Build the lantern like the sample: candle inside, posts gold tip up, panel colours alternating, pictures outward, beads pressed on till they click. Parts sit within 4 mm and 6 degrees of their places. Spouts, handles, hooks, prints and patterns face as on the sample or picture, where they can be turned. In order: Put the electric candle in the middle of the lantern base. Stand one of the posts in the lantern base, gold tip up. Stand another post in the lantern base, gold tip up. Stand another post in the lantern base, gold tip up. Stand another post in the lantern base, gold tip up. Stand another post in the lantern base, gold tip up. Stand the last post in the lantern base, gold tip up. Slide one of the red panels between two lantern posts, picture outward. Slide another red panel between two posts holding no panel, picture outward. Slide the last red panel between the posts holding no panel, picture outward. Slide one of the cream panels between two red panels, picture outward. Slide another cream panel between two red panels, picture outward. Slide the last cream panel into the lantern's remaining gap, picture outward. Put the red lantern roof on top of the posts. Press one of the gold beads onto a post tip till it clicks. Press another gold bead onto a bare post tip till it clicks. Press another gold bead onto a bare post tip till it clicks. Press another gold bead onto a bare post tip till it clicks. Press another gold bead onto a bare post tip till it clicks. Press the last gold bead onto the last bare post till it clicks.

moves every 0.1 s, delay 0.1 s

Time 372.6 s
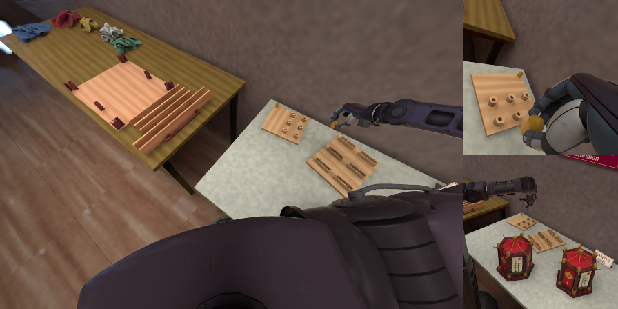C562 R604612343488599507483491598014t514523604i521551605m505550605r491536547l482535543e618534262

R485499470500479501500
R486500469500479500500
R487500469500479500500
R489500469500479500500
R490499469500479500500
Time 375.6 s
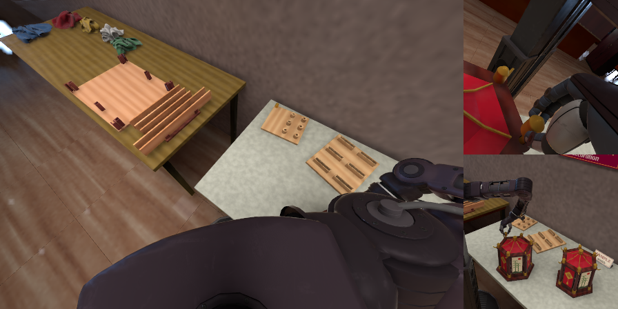C562 R584618258495599486412489453014t512524603i520551605m505550606r491536547l482535543e618528237

Rt501511498
hold
R498500502
R498500503
R498500503
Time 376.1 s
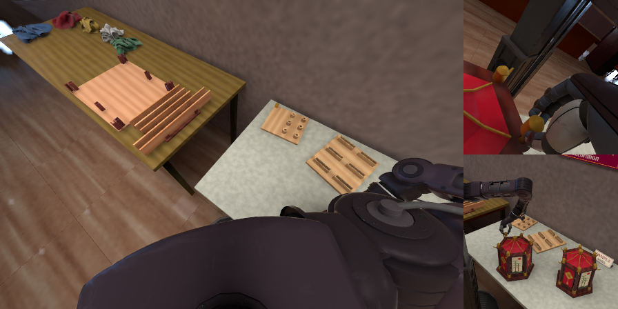C562 R584618259495599486412489453014t512523604i520550605m505550606r491536547l482535543e618528237

hold
hold
hold
R499501501500500501500t503519494i498492497m499490495
R498503502498500502500t503523491i498490496m499488494
R498505502498500502500t503525491i498488496m499486494
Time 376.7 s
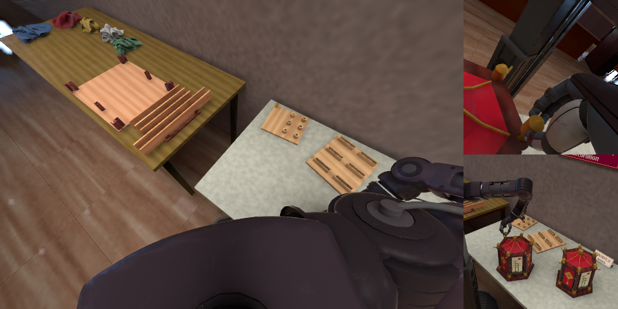C562 R584618259494599486412488453013t513524604i520550605m505550605r491536547l482535543e618528238

R498506502
R499506501i497487495
R499505500
R499505500
R499506501
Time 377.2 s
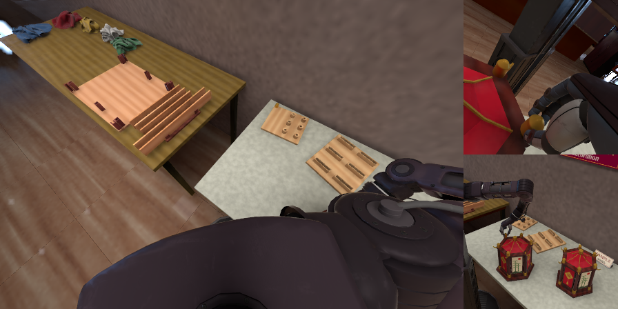C562 R584621259493599484413486453012t513525604i521550605m504549606r491536547l482535543e619531241

R499506501
R499506500
R498505500
R498506500
R499508500
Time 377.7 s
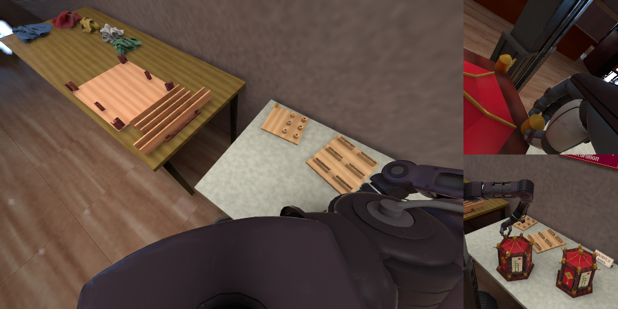C562 R584624260493599484413486453012t513525604i521550605m504548606r491536547l482535543e619532242

R500510501
R500511501
R500513501
R500514500
R500515500
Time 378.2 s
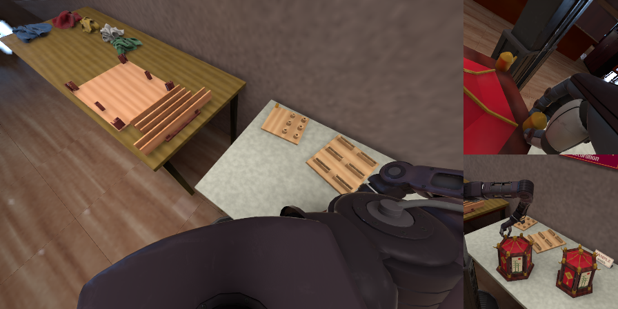C562 R584625260493598484413486453011t515526604i521550605m504548605r491536547l482535543e620533244

R500500501500500500500
hold
hold
hold
hold
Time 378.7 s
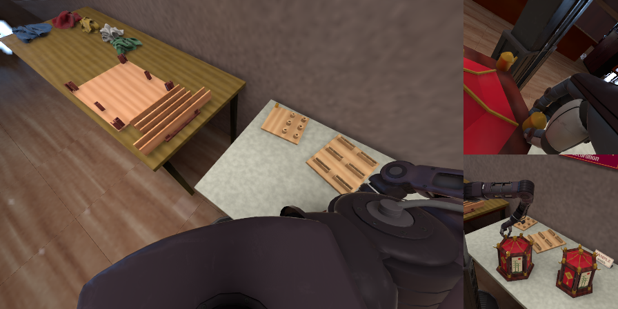C562 R584625260493598484413486453011t515526604i521550605m504549606r491536547l482535543e619533243

hold
R499501500
R500500500
hold
R499500501
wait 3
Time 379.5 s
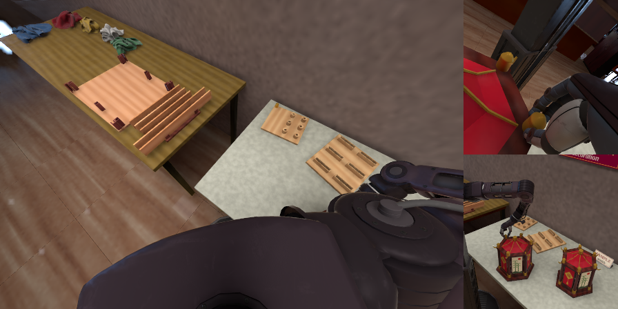C562 R584625260493598484413486453011t515526604i521550605m504549606r491536547l482535543e619533243

R499499500t500512496i498493498m500494497
Rt500499500i500499500m500499500
R498498500t500498500i500502500m500502500
R498497500t500496500i500504500m500504500
R499492500t500491500i500511499m500514499r500500501l500500501
R499487500t499487500i499514499m500519498r500499504l500498504
R499482500t499492500i499510500m501512499r500499503l500499503
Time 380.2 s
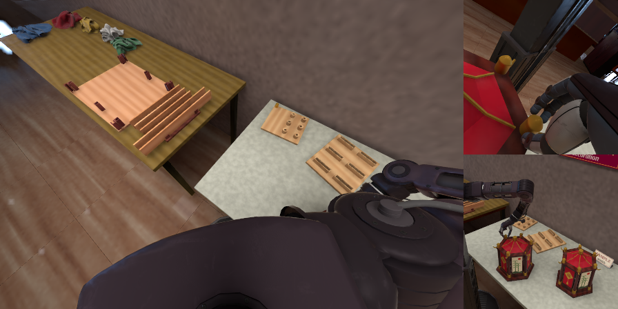C562 R584622259493598484413486453028t514518604i521559605m504558605r491536548l481535544e619532242

R499480500t499497500m501504500r500499505l501498504
R499482500r500499504l501499503
R498486501t499501500r500499504
R498491501r500500502
R499495501l500500501
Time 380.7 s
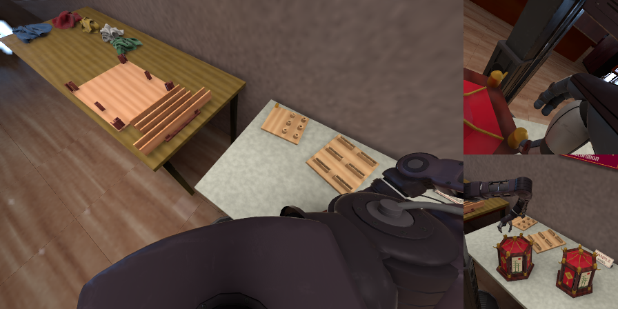C562 R584614259493598484413486453041t513513604i520566605m505566605r491534555l482533549e617527237

hold
R499499501
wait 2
B501500504
B502499517
B505498534
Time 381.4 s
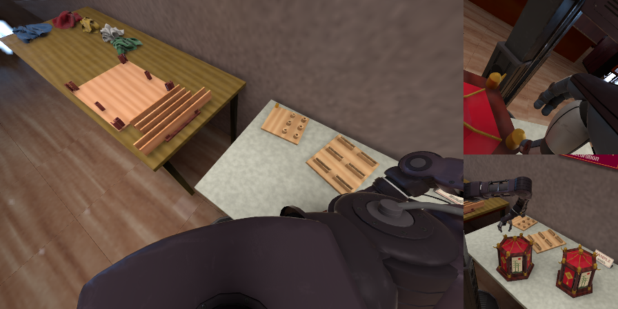C562 R584613260493598484413486453040t513513604i520566605m505566605r491534555l482533550e617526236

B507498550
B508498560
B509497565
B509497563
B508498556
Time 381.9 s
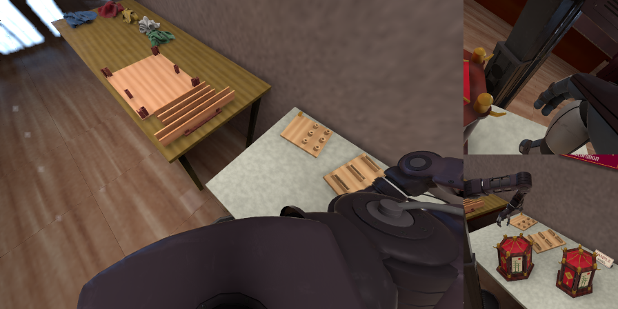C562 R584613260493598484413486453040t513513604i520566605m505566605r491534555l482533550e617526236

B506499543
B504499526
hold
hold
hold
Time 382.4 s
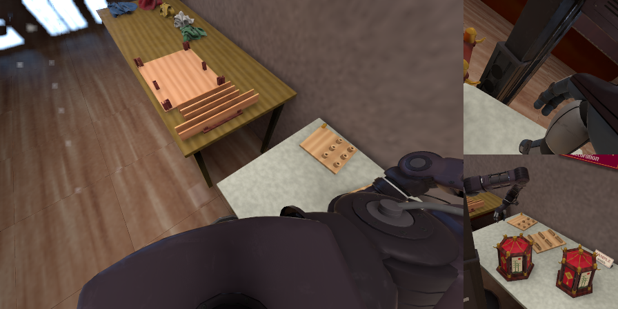C562 R584613259493598484413486453040t513513604i520566605m505566605r491534555l482533550e617526235

hold
hold
R499499508499504500500
R501497515499509499500
R503495526499516499500
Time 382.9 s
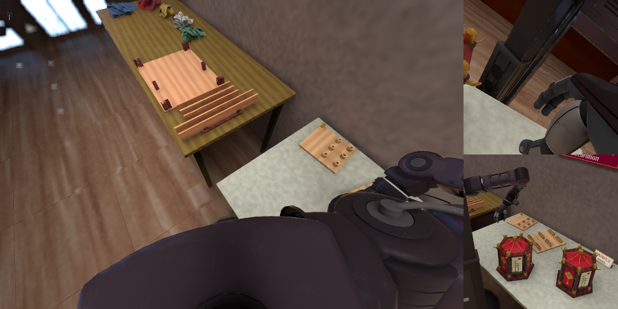C562 R584613260492598484412486455040t513513604i520566605m505566605r491534555l482533550e617527236

R504494536498522499500
R505493545497527499500
R506492551497531499500
R506492554497533500500
R506492553497533501500
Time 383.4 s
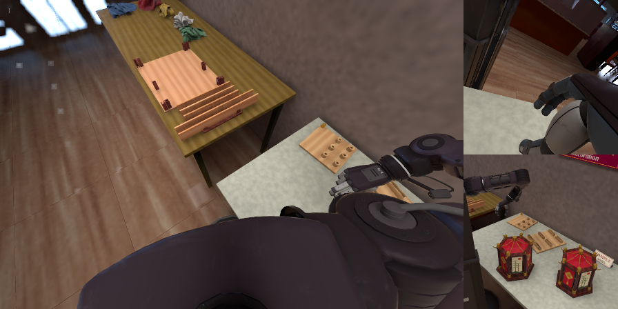C562 R587610279488598484401486494040t513513604i520566605m505566605r491534555l482533550e618530239

R506491553497533501500
R507491553497533501500
R507491554497533501500
R507492553497533501500
R506492553497533502500
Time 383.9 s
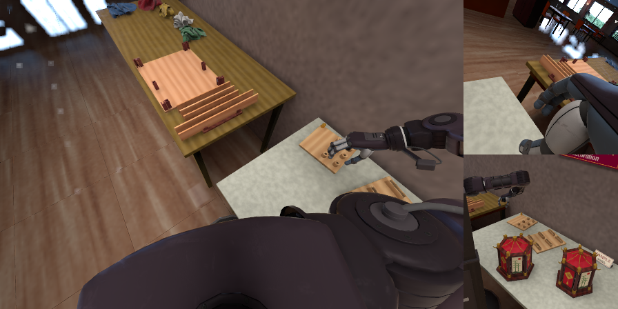C562 R591605306477597488414486550040t513513604i520566605m505566605r491534555l482533550e619534246

R506492552498533502500
R507491552498533502500
R509491552499534502500
R511491551499534503500
R513491550500533503500
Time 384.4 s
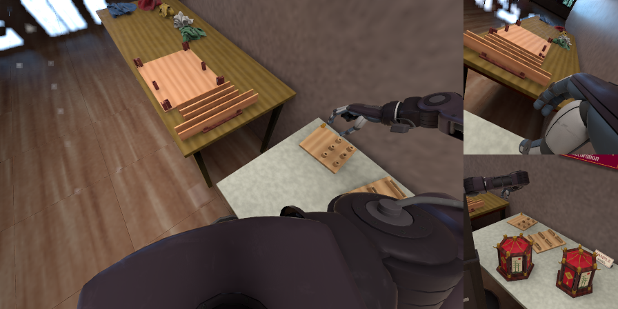C562 R595601333469595499457487589040t513513604i520566605m505566605r491534555l482533550e619536254

R516492549500533503500
R518492548500533502500
R521491546501533503500
R524491545501533503500
R530491541502533503500
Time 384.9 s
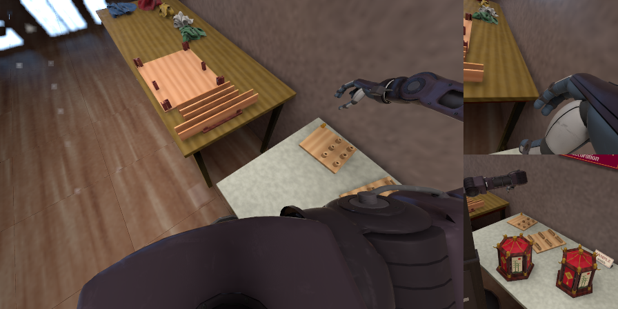C562 R604596359468593517514487598040t513513604i520566605m505566605r491534555l482533550e618539265

R536492539502534502500
R539492535503535502500
R541492533503535501500
R541493532503534501500
R538498531503533501500
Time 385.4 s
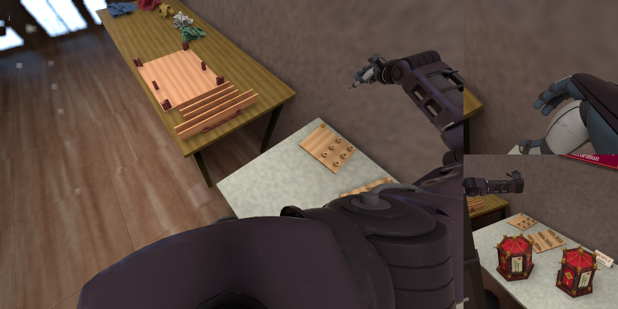C562 R623592378478590536566487574040t513513604i520566605m505566605r491534555l482533550e613558277

R528513524503531500500
R517527515502528500500
R507530506502523499500
R501525501502518499500
R499519498502513499500
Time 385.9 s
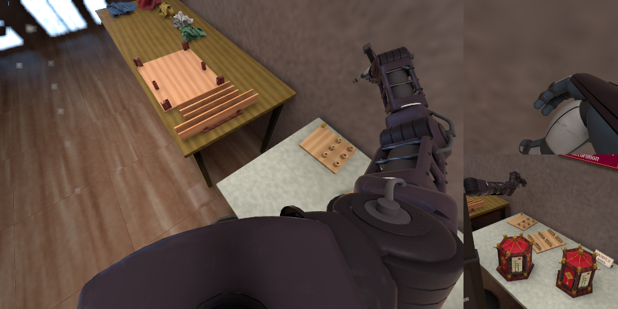C562 R637600389496588547594487532040t513513604i520566605m505566605r491534555l482533550e600568294

R499513498501509499500
R499508499500505499500
R498504499500503499500
hold
hold
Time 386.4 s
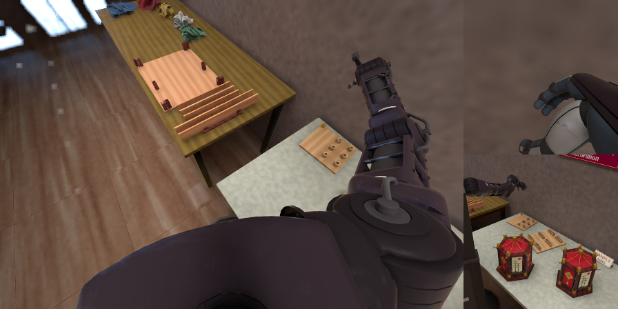C562 R637607389504588548597486518040t513513604i520566605m505566605r491534555l482533550e596572297

hold
hold
hold
R500498497
hold
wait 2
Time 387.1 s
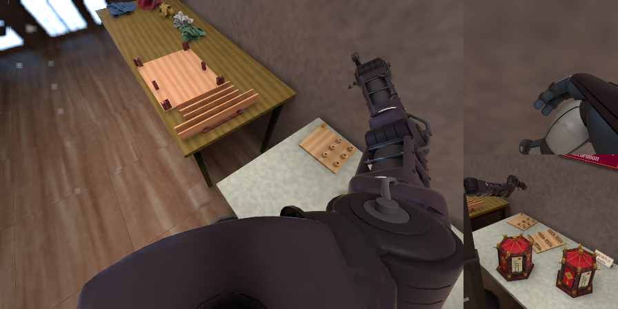C562 R637607388505588548597485517040t513513604i520566605m505566605r491534555l482533550e597572296

hold
R498501499
R499505498e500506500
R499510498e500512500
R499516499e500518500
R499520499e500521501
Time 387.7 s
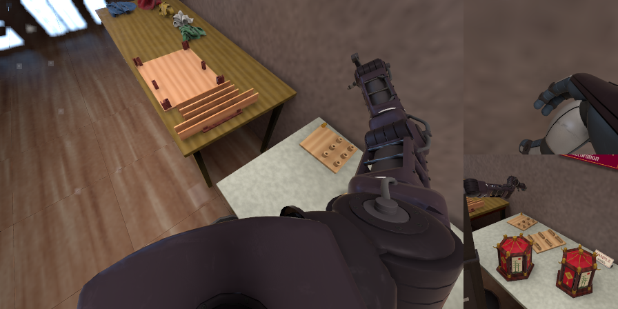C562 R637607388504588548597486517040t513513604i520566605m505566605r491534555l482533550e597572296

R499525499e499523501
R499525499e498523501
R499523499e499522501
R499522499e499523501
R499522499e500523500
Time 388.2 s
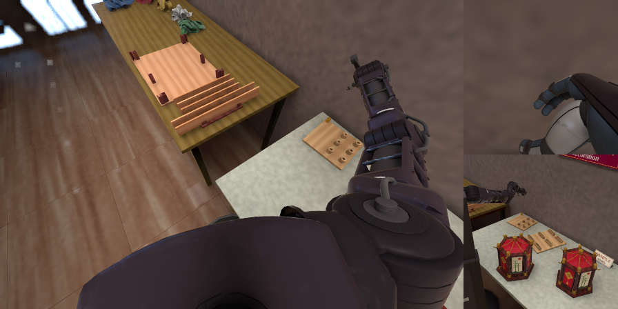C562 R637608388504588548597486517040t513513604i520566605m505566605r491534555l482533550e597572296

R499522499e500523500
R499523499e500524500
R499524499e499525500
R499523499e499524500
R499521499e500523500
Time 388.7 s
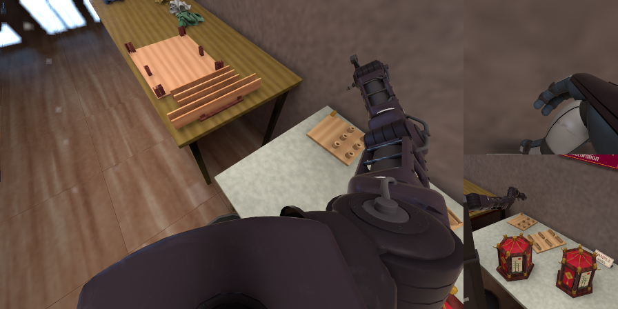C562 R637608388504588548597486517040t513513604i520566605m505566605r491534555l482533550e597572296

R499521499e500523500
R499523499e499524500
R499522499e499523500
R499522499e499522500
R499520499e500521500
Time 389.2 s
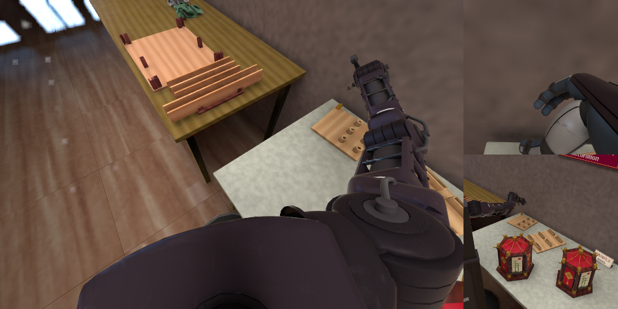C562 R637608388504588548597486517040t513513604i520566605m505566605r491534555l482533550e597572296

R499520499e500522500
R499521499e500523500
R499521499e500523500
R499518499e501522500
R499512499e501517500
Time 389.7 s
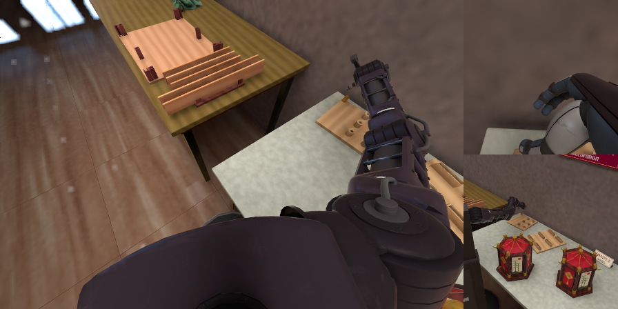C562 R637608388504588548597486517040t513513604i520566605m505566605r491534555l482533550e597572296

R499506499e500510500
R499501499
hold
hold
hold
R499506499t500505500i500495500m500496500
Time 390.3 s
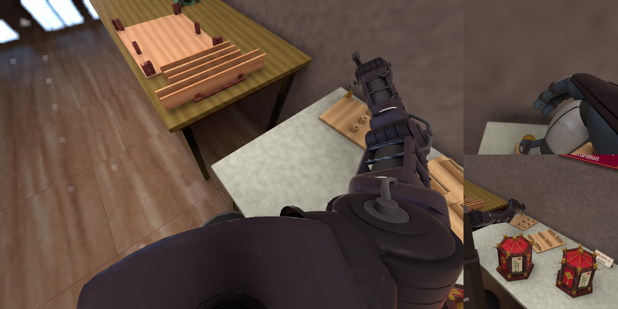C562 R637606388504588548597486517040t513513604i520566605m505566605r491534555l482533550e597572296

R499512499501500501500m500495500
R499517499i500495500m500495500
R499518499t500503500i500495500m500495500
R499516500t500503500i500495500m500495500
R499512500t500503500i500495500m500495500
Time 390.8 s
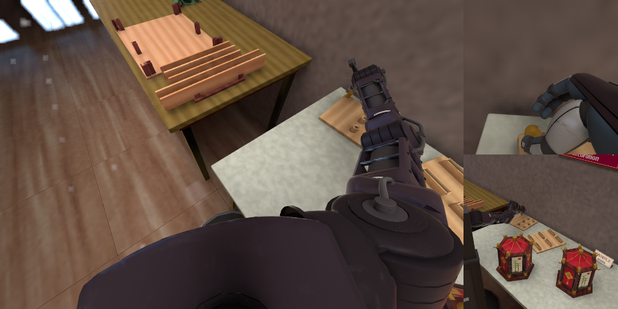C562 R637613388504587549598486517029t513518604i520560605m505560605r491534555l482533550e596574296

R499507499t500503500i500495500m500495500
R499504498t500503500i500495500m500495500
Rt500504500i500495500m500495500
Rt500504500i500494500m500495500
Rt500499500i500499500m500495500
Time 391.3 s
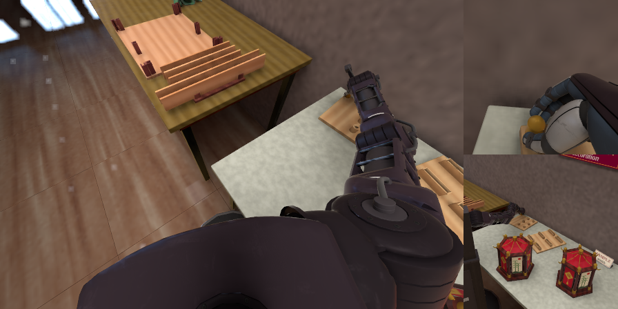C562 R637617388504587549598486517018t513522604i520552606m505552605r491534555l482533550e594575297

Rt500504499i499498499m500499499
Rt500510497i499496498m500498498r500500498l501500499
Rt501515496i499494498m500497497l501500498
Rt501513497m500495498r500500497
Ri499494498m500494498l501500498
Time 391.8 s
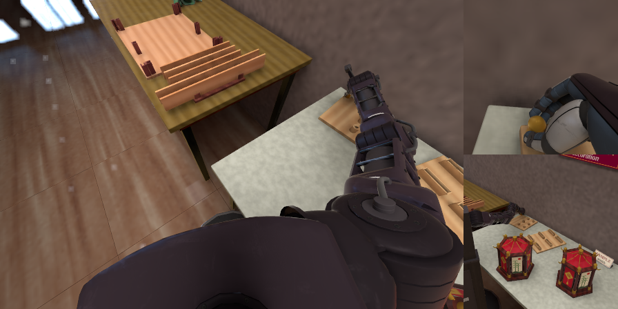C562 R637617388504587549598486517015t513524604i520551605m505551605r491534554l482533549e594575297

Ri499493498r500500498l501500498
Rr500500498l500500498
hold
R499496499i499494498r500500498l500500498
R499491499
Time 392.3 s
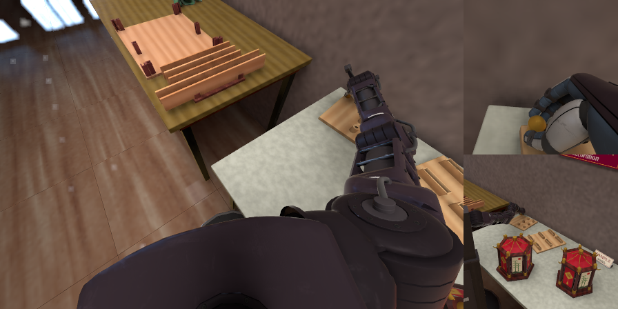C562 R637617388504587549598486517014t513524604i520550605m505551605r492534551l482533546e594575297

R499484499r500501498l500501498
R499479499
R500471499
R499463499t502512497r500501499l500501499
R499459499
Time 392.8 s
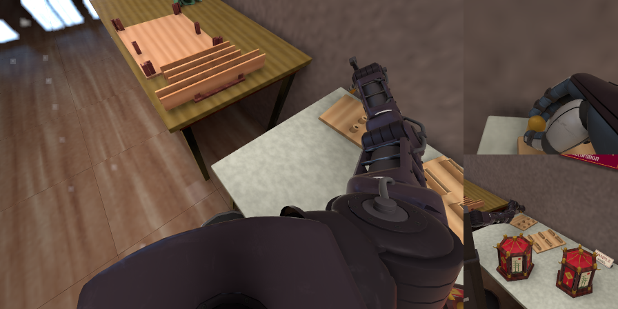C562 R637608388504587549598486517014t513524604i520550605m505551605r492534549l482534544e597573296

R499460499
R499465499
R499472499r500501499
R500480499
R499485500
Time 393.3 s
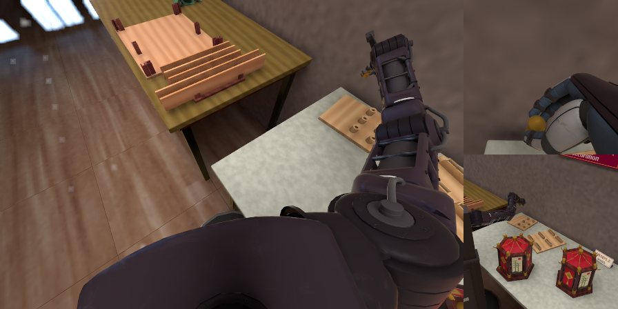C562 R637590388504587549598486517014t513524604i520550605m505551605r492535548l482535543e599567296

R499489499
R499493499
hold
R499498499
hold
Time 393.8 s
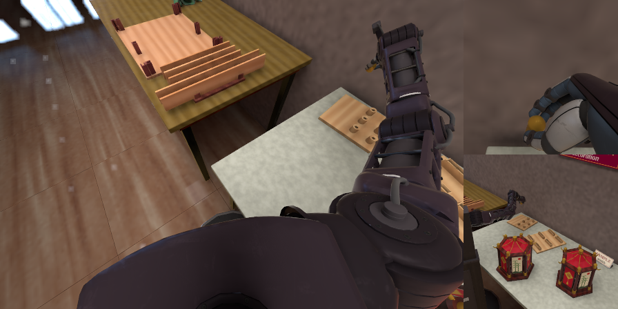C562 R637586388504587549598486517014t513524604i520550605m505551605r492536547l482535543e599565297

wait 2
R499498499e501496500
R499494499e501491500
R500487499e501485500
R500480499e500481500
R499474499e500478501
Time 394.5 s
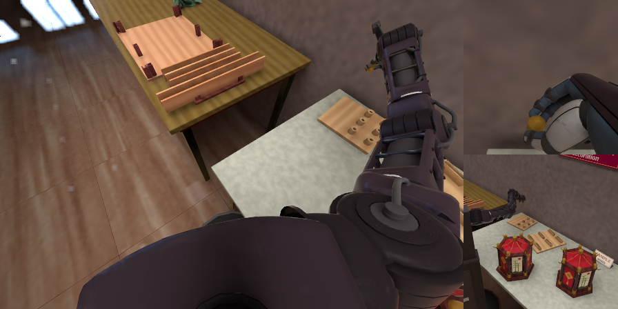C562 R637586388504587549598486517014t513524604i520550605m505551605r492536547l482535543e600565296

R498473499e500477501
R499476499e500478501
R499478499e500479500
R499480499e499480500
R499477499e499479500
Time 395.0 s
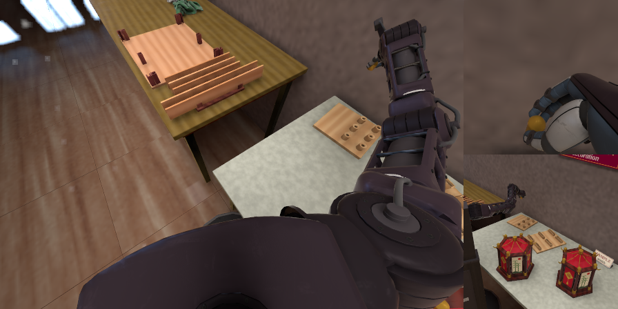C562 R637584388504587549598486517014t513524604i520550605m505551605r492536547l482535543e600564297

R499476499e499478500
R499476499e500477500
R499478499e500478500
R499479499e500479500
R499479499e500480500
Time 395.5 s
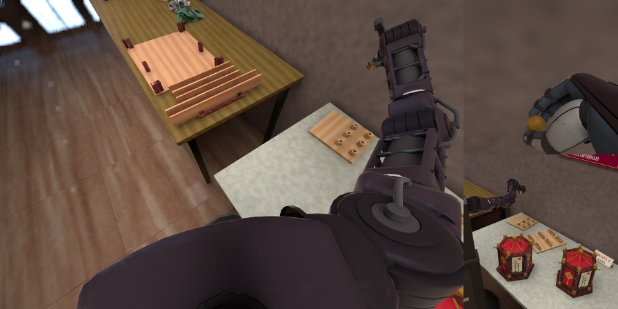C562 R637584388504587549598486517014t513524604i520550605m505551605r492536547l482535543e600564297

R499480499e500481500
R499481498e500482500
R499479499e499480500
R499480499e499479500
R499484499e500481500
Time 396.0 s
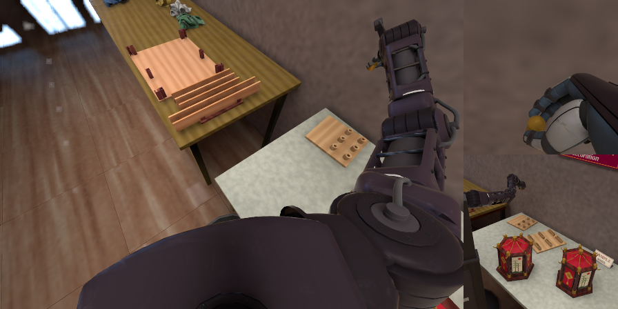C562 R637584388504587549598486517014t513524604i520550605m505551605r492536547l482535543e600565297

R499491498e500488499
hold
hold
hold
hold
